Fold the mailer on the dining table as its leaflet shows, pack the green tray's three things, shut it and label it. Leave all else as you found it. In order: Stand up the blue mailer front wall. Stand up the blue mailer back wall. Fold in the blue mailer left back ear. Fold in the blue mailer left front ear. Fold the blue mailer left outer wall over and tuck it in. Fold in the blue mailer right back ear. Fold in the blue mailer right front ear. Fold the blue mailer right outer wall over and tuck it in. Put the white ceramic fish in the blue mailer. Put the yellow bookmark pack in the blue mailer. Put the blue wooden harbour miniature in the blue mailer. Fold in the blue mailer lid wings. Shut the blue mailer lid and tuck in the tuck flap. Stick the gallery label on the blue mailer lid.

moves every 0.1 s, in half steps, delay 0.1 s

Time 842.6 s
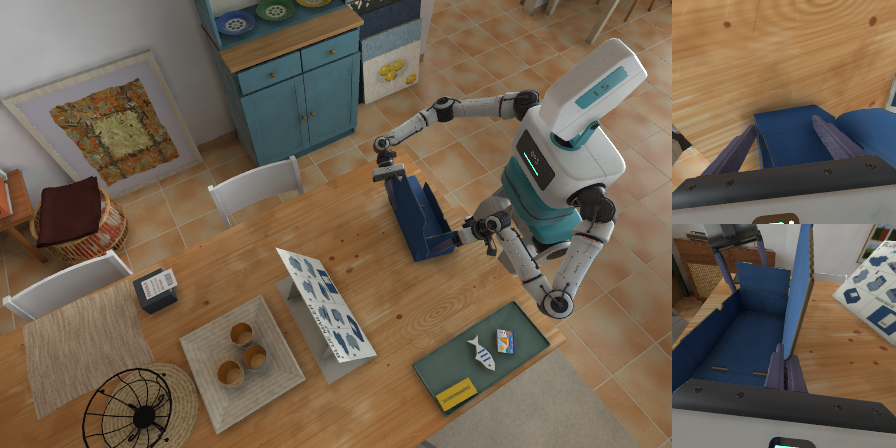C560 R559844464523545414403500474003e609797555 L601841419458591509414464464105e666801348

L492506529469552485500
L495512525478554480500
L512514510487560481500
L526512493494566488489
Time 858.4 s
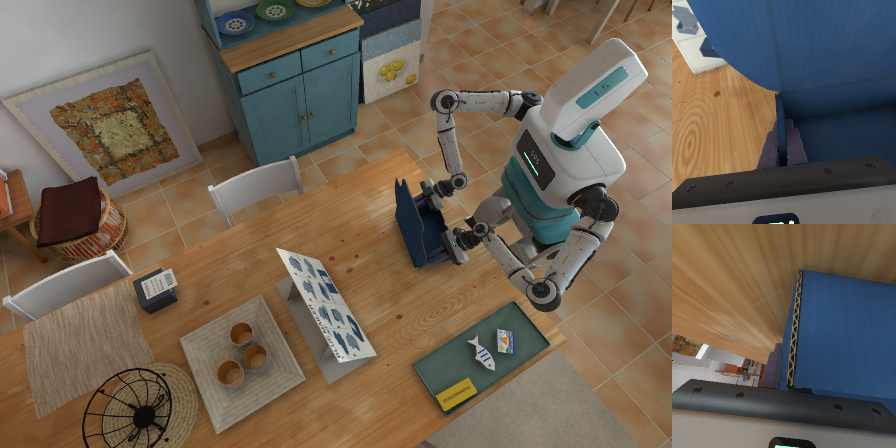C560 R562853465419556481523499403010e597762528 L577856407424562482477500597009e654792352

hold
hold
hold
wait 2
R496504505502502504513 L499496502500502503517
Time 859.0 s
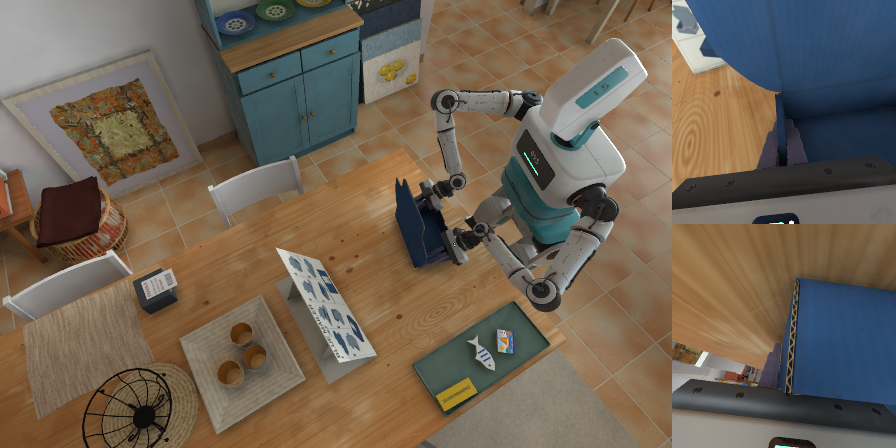C560 R563855465422560482521498402013e597761527 L578856407424562482477500597009e654792352

R493488502503498500517e500494516 L500494500500500503521
R491482498e500500513
R496490499500500503500e500504503
R500500500 L500500497500500500500
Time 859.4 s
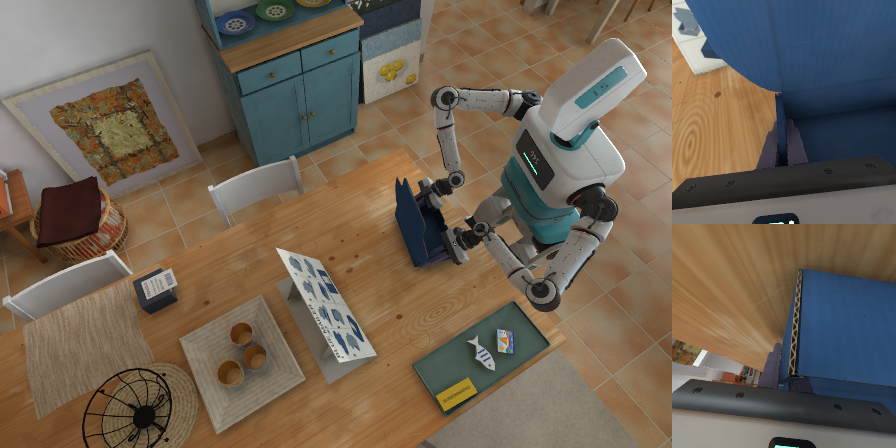C560 R562853465423562482522499403014e597759529 L577855407423562482477500597020e654792352

R504498501500502497500 L503494500
R528478510506502474500e506472541 L525458507
R554454516513500449500e514452575 L550424512500500497500
R569440517515500437500e518454576 L548420508499506476500e508460478
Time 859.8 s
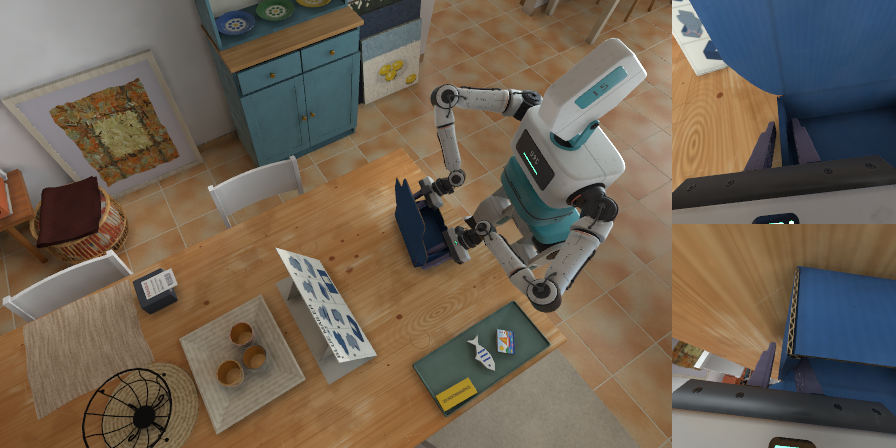C560 R564851466428568484521500402030e598757532 L580851407423562482477500597030e655791351

R570438513512500438500e516474562 L534434499499514450500e507460482
R550428512499504448500e519484562 L527446489502520434500e506468487
R525418517485516462500 L529456477502524427500e497472495
R508416519473528470500 L535466456505526427540e495468496
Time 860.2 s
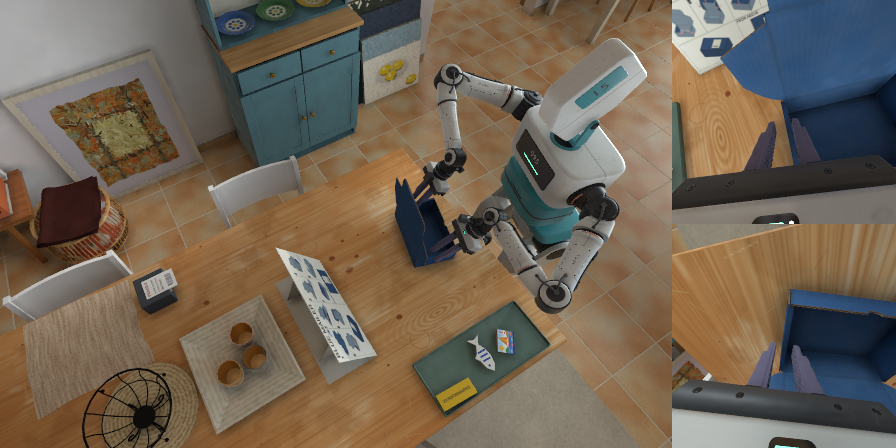C560 R577837469462592490520497402030e602750547 L588836407444582488487506599030e656783347

R498428522464538465500 L546482427507526431540
R495442522459542462520 L552494401507528444540
R492450522459542462500 L551502389506532461540
R489454520459544462500 L548508384502538476540
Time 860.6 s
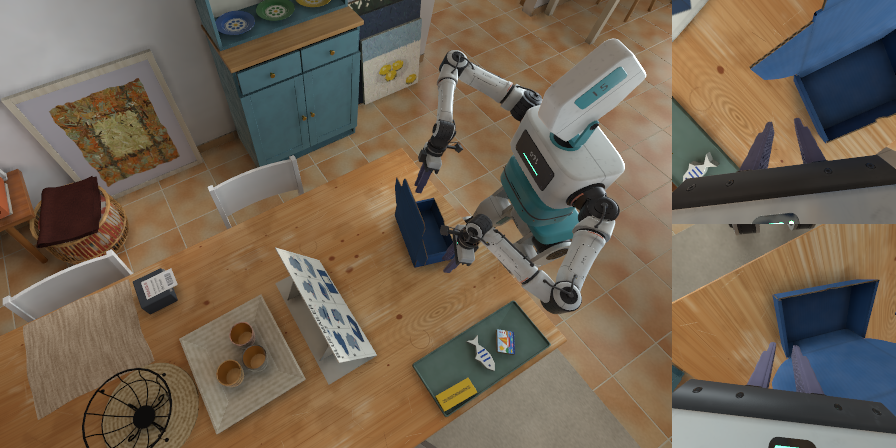C560 R577821474482594473490470405030e609750565 L597831392489599498510503599049e660777344

R486454517459544459500 L543510383499542489500
R481454513461542456500 L540508383498544496500
R477454507464540455500e517516524 L540508383498546499500
R472456500467538452500e507512511 L539508382500548500500
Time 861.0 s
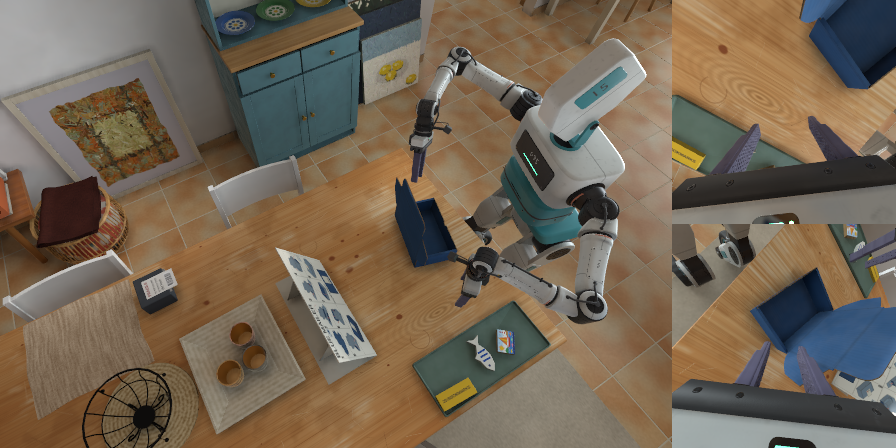C560 R574811478497585448450454427050e617756576 L607833367500600501539499592089e675775336

R465456495468536448500 L539508382499548502500
R459456487471534443500 L539510382497546500500
R452456479474530440500 L536512382497548500500
R446456474475528439500 L534528394498550499500
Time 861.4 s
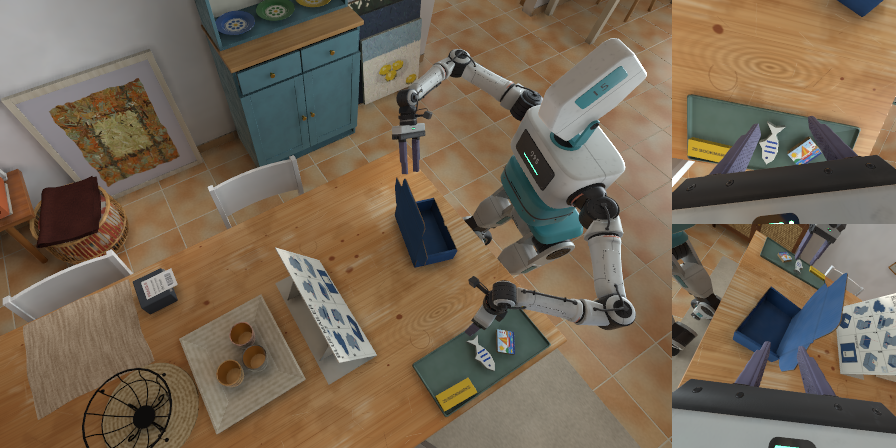C560 R567801477510569428417466456050e616759576 L615834341500600501568500573089e690773332

R443456472475526439500 L527556416500548500500
R454464478481520451500 L518562445499538502500
R476482488489512476500 L510534475497520500500
L502506494
